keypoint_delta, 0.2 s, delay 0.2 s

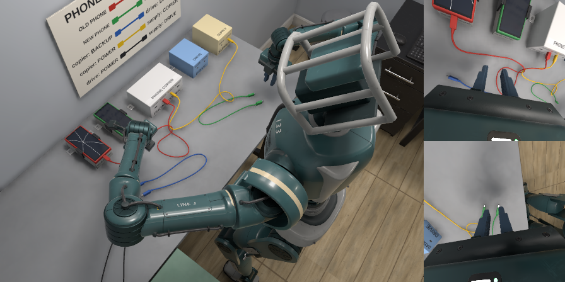R 276 1012 891, 0 100 2, 75 1 -66, 20. L -179 1013 597, -11 92 37, 57 -25 78, 29. Base. Camera 1122, 5 85 52, 100 -5 0

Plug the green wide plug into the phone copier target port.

R488549478509501503486501486 L581488519527466541533489548 B500500500
